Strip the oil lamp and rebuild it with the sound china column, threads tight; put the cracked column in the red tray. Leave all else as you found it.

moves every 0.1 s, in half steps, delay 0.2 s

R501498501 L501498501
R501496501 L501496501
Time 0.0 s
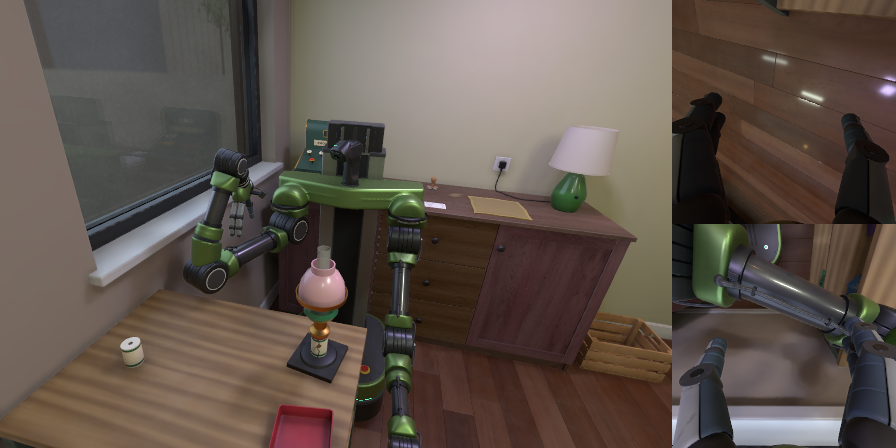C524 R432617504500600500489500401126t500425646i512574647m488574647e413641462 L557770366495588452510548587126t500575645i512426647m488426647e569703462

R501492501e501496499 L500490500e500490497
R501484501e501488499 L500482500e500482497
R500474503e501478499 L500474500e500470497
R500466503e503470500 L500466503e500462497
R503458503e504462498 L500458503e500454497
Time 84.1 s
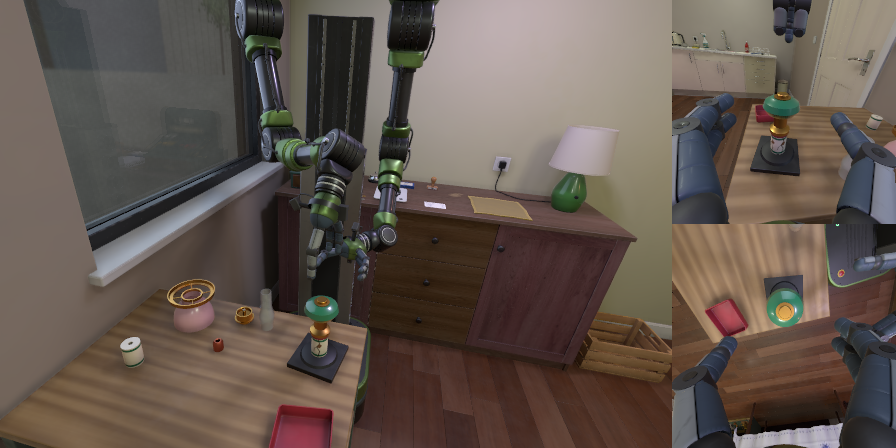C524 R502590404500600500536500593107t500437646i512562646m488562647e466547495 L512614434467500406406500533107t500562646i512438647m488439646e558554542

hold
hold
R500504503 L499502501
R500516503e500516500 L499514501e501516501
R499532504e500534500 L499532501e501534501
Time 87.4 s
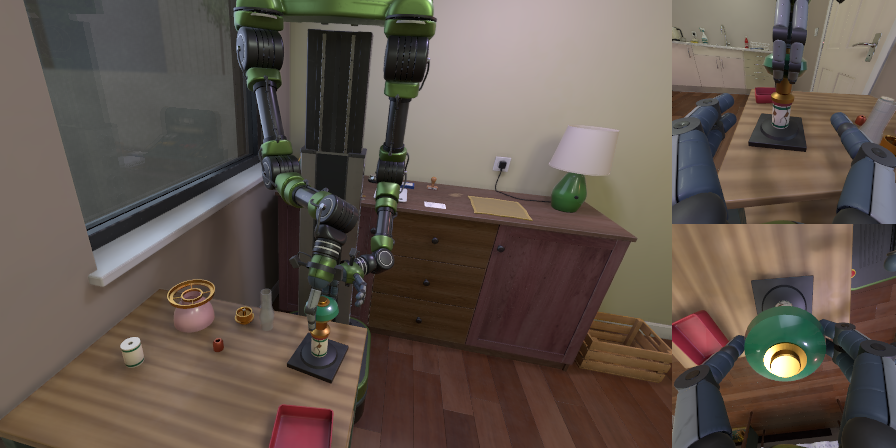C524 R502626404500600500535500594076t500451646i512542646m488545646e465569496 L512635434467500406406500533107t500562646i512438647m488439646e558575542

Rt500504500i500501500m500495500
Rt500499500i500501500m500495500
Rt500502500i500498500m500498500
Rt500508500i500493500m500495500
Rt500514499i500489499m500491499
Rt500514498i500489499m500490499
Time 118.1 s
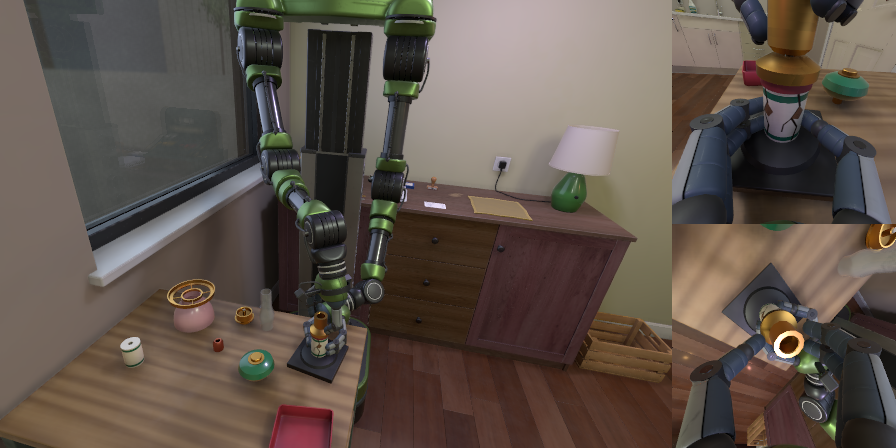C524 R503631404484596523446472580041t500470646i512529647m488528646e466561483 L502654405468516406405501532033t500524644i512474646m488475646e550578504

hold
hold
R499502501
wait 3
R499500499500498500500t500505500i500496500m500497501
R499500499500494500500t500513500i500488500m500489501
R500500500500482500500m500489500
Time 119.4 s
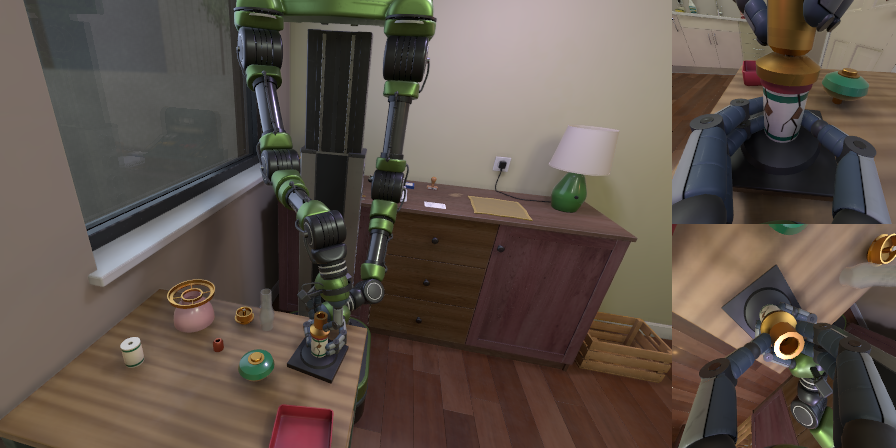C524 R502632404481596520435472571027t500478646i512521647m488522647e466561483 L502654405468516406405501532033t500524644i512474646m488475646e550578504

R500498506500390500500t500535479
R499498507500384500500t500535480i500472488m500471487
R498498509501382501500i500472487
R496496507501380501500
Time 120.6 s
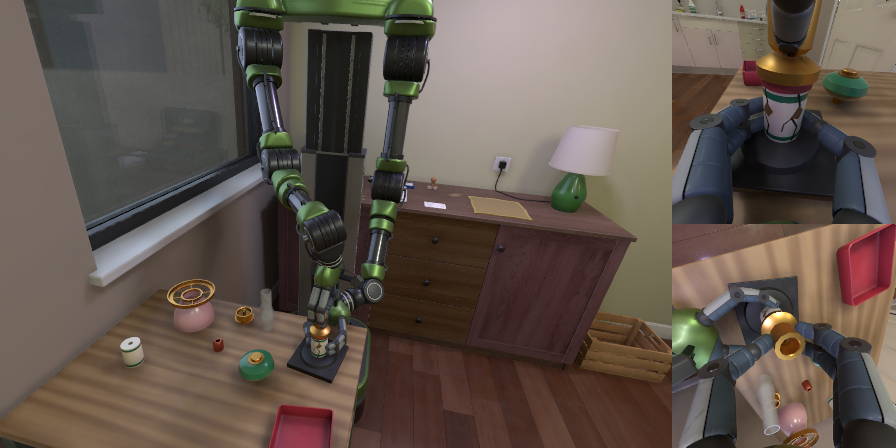C524 R502632405493596474473473408022t500481644i512520646m488521646e467560482 L502654405468516407405501532033t500524644i512474646m488475646e550578504

R491496498499382501500
R493496496499382501500 Lt500479492i500519494m500519494
R493496493499382501500
R494496495499382501500
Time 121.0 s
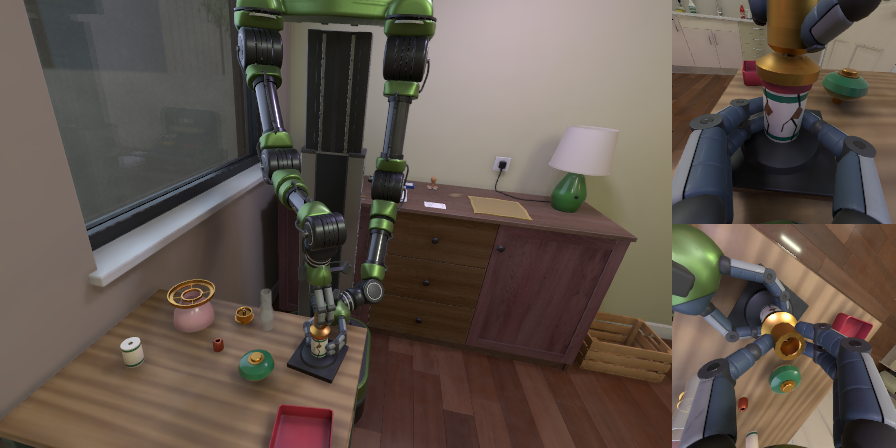C524 R502632405513596476543472414022t500481644i512520646m488521646e467560481 L502654405468516406405501532033t500524644i512474646m488475646e550578504

R495496493499380501500
R497496492500380500500
R498496493499380499500t500534481
R500496492499382499500
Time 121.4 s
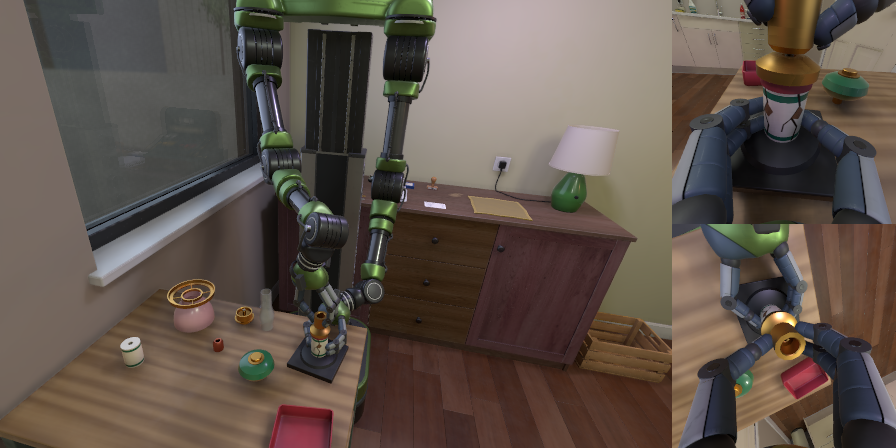C524 R501632405527596494593473475022t500481644i512520646m488521646e467560481 L502654405468516406405501532033t500524644i512474646m488474646e550578504

R501498493499382499500
R503496494499382499500
R504496496499380499500
R504498496499380499500
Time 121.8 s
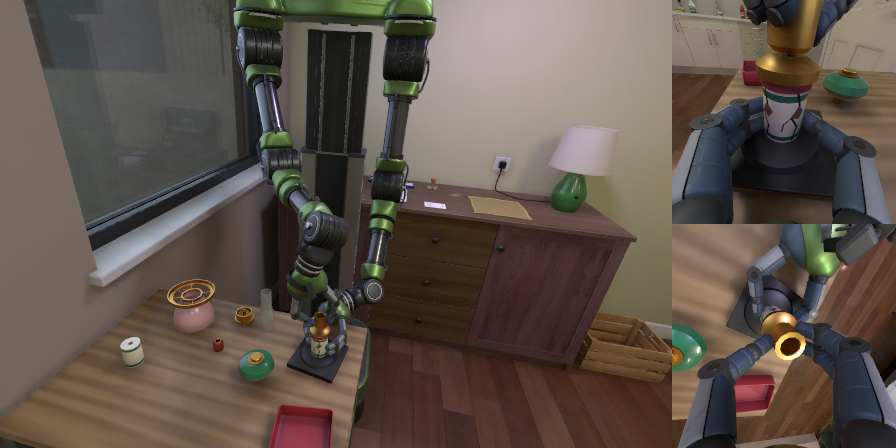C524 R501632404524596514585472545022t500481644i512520646m488521646e467560482 L502654405468516406405501532033t500524644i512474646m488474646e550578504

R506496497499382499500
R506496500499382499500
R506496500500384500500
R504494501501398499500
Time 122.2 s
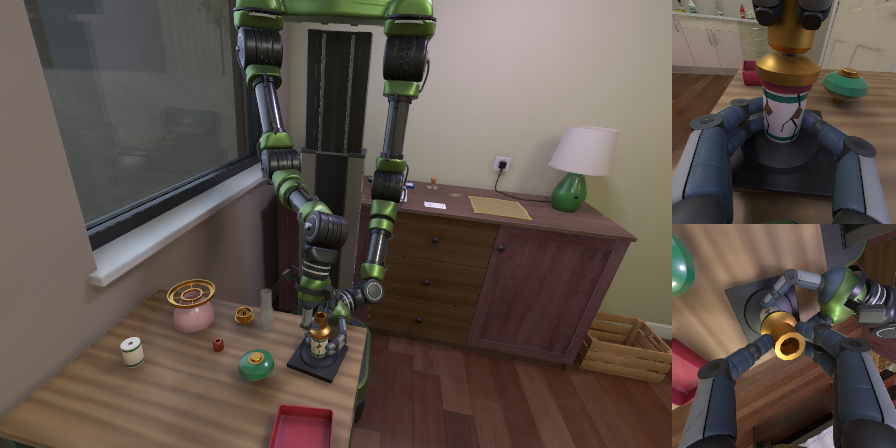C524 R502632403508596526531472591022t500481644i512520646m488521646e467561483 L502654405468516406405501532033t500524644i512474646m488475646e550578504

R504492501501418499500
R501492501501448499500
Lt500478492i500520494
hold
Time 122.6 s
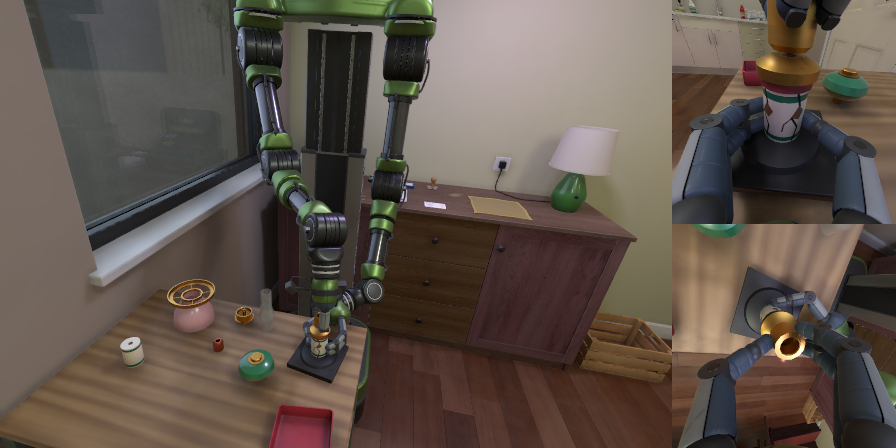C524 R502632403493596527479473594022t500481644i512520646m488521646e466561483 L502654405468516406405501532033t500524644i512474646m488475646e550578504

R499492501501500499500
hold
Rt500533482i500471486m500470486
R499500501500500500500
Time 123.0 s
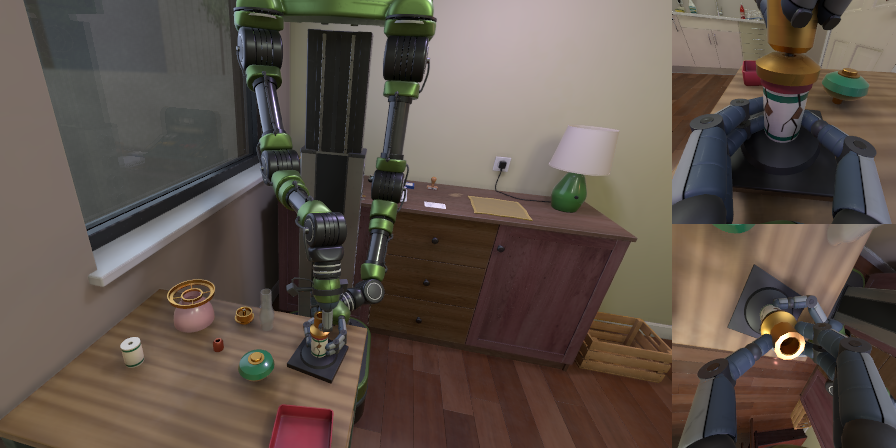C524 R502631403493596526476473593022t500481644i512520646m488521646e466562483 L502654405468516406405501532033t500524644i512474646m488475646e550578504

hold
hold
hold
R499496501503502500500t500529486i500475489m500474489
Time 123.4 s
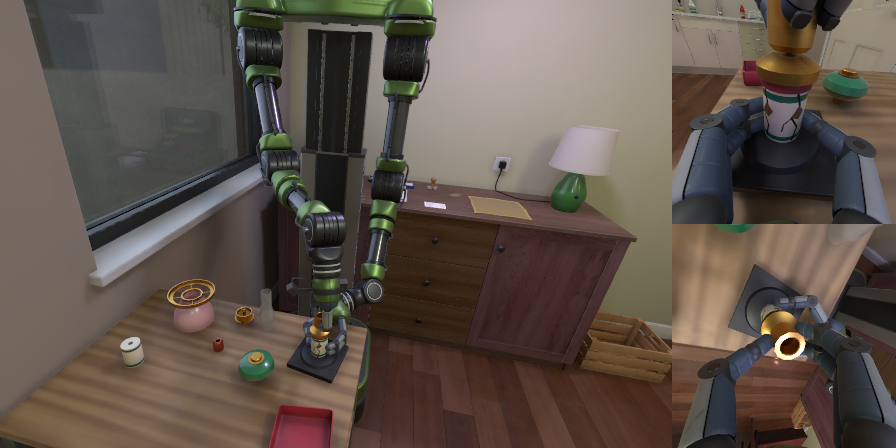C524 R502632403493596525476474593022t500481644i512520646m488521646e466562483 L502654405468516406405501532033t500524644i512474646m488475646e550578504

R499492501503508500500t500513495i500489496m500489496
R499492501500524500500t500499500i500501500m500501500
R497494503497542500500t500498500i500502500m500502500
R496494502496570502500t500498500i500503500m500503500
R494498503494594500500t500498500i500504500m500504500
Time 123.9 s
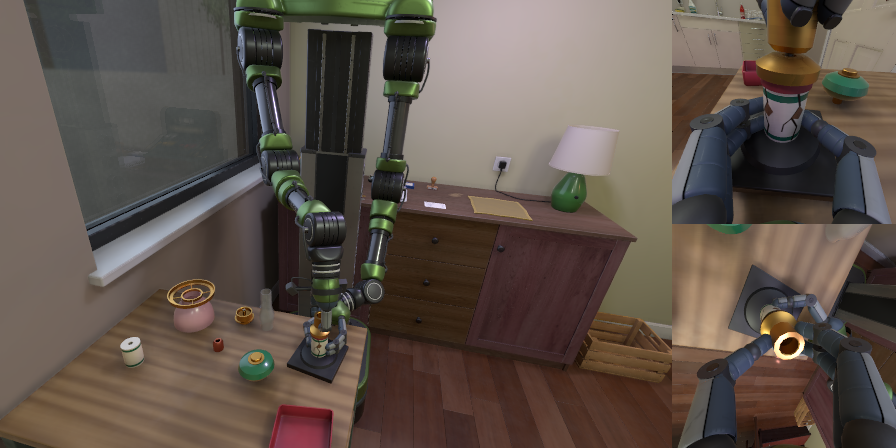C524 R502631403496596526484474595025t500479644i512521646m488522647e466562484 L502654405468516406405501532033t500524644i512474646m488475646e550578504

R494502503493610502500t500495500i500506500m500506500
R494504503492614503500t500493500
R497502503492616506500t500494501i500504500
R497500503493614507500t500497501
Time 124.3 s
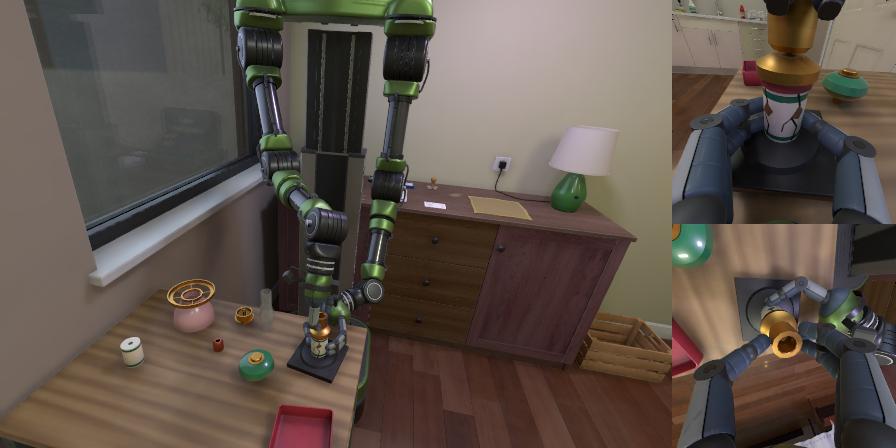C524 R502631404508597522532476592032t500476644i512525646m488526647e466563485 L502654405468516406405501532033t500524644i512474646m488475646e550577504

R500500503495614509500
R500500503496614510500
R500502503498614511500
R500500503499614510500
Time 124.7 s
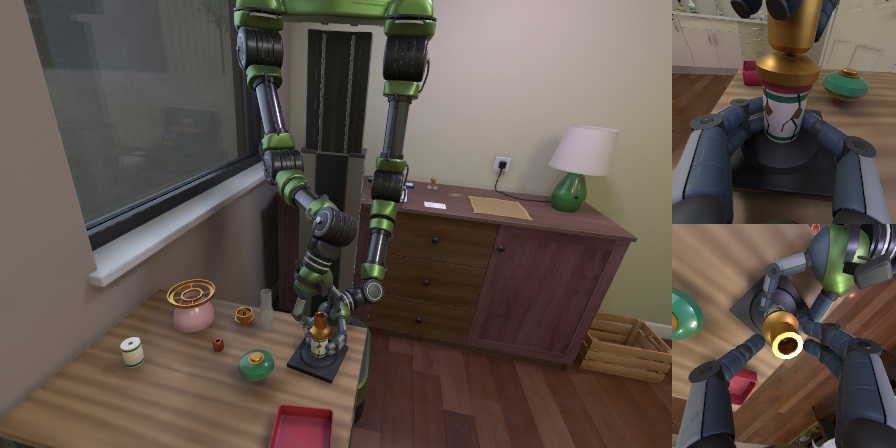C524 R501631404516599507590483540041t500470645i512529646m488529647e470560482 L502654405468516406405501532033t500524644i512474646m488475646e550578504

R500500503502614510500
R501500501503612508500
R500500500503600508500
R499500501505580507500
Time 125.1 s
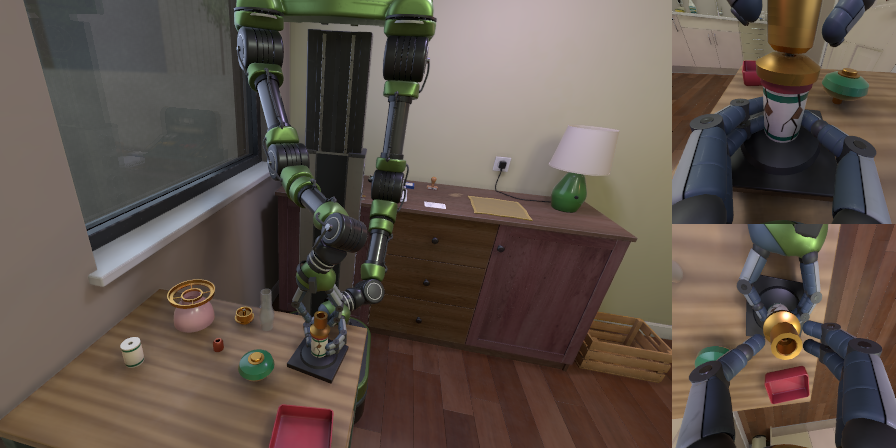C524 R502631405512599498597488479041t500470645i512529646m488529647e473555477 L502654405468516406405501532033t500524644i512474646m488475646e550578504

R499500501503550503500
R497500500501522501500
hold
hold
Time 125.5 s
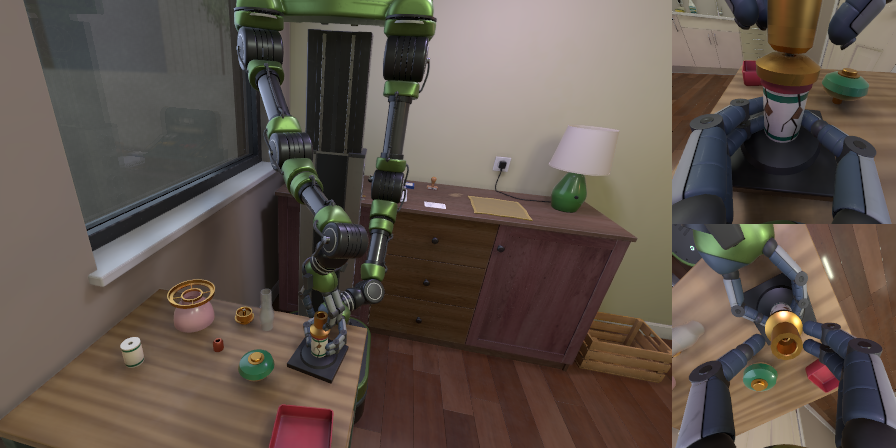C524 R502631405505600495573493431041t500470645i512529646m488529647e475546468 L502654405468516406405501532033t500524644i512474646m488475646e550578504

hold
R500500500500498500500t500504500i500497500m500496500
R499500501500494500500t500512500i500489500m500488500
R499498501500482500500t500512500m500488500
R497500500500466500500t500507500i500493500m500493500
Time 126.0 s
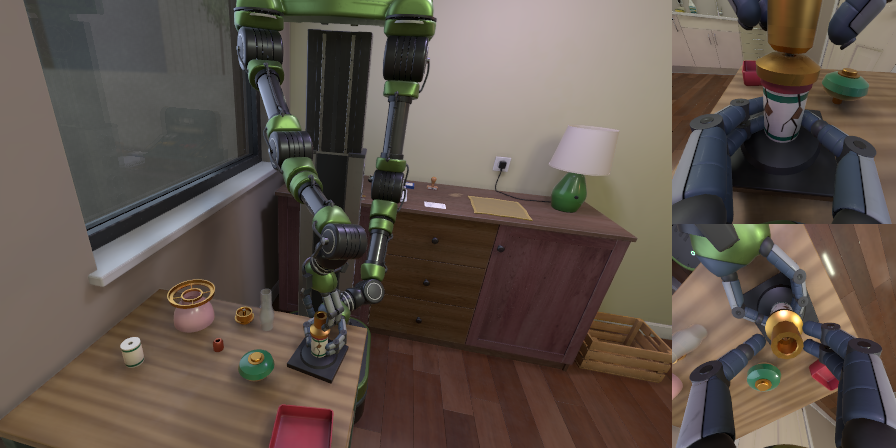C524 R501631405505600495573493432034t500474646i512526646m488525647e476546468 L502654405468516406405501532033t500524644i512474646m488475646e550578504

R499500499500442500500t500509496i500494498m500493497
R499500499500420500500t500523488i500482493m500482492
R499500499500400500500t500534479i500472487m500472486
R499498499500388500500t500530483i500475489m500474489
